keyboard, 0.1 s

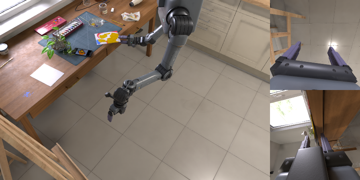R -87 1339 1640, -100 0 10, 0 100 0, 40. L -75 1252 806, -16 99 1, 72 11 69, 94. Base. Camera 1344, 3 78 63, 100 -3 0

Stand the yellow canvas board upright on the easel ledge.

R> a5
